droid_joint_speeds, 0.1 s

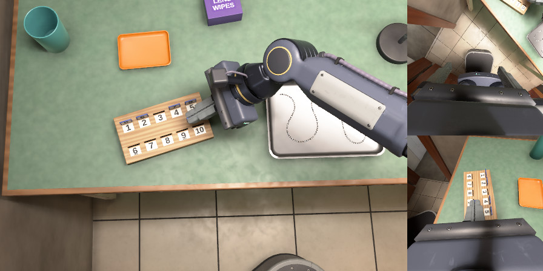R joints 13 52 13 64 18 54 -88, 661 -134 80, 25 68 -69, 94 -34 0, 1. L joints -31 22 1 64 -18 105 29, 434 103 353, 0 0 -100, 0 -100 0, 110. Torso joints 430. Camera 504 -31 843, 15 -12 -98, -61 -79 0

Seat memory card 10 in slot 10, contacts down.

[0.08, 0.07, 0.03, 0.07, 0.01, -0.10, -0.11, 1.00, 0.00, 0.00, 0.00, 0.00, 0.00, 0.00, 0.00, 0.00, 0.001]
